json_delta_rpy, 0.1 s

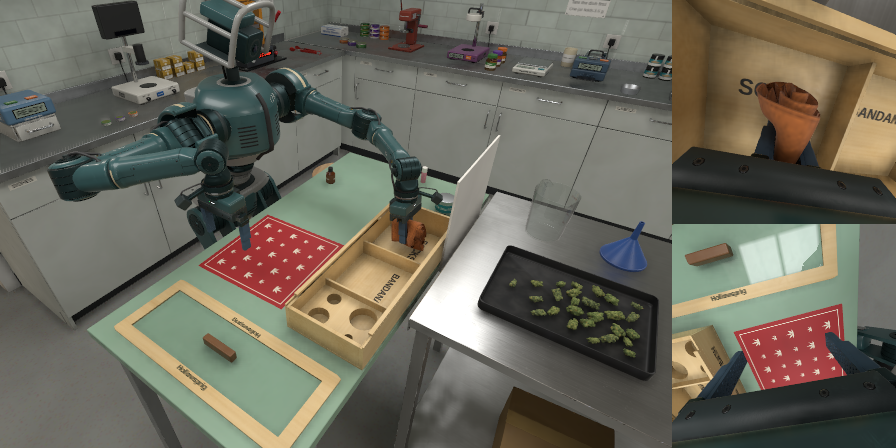R 338 -356 173, 0 0 -100, -100 -1 0, 110. L 627 35 46, 15 -10 -98, 1 -99 11, 20. Base. Camera 982 -828 763, -46 66 -59, 82 57 0

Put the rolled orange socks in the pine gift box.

{"left": {"position": {"x": 0.1, "y": -1.1, "z": -4.1}, "rotation": {"roll": -3.2, "pitch": 0.0, "yaw": -0.2}, "grip": 0.10}}
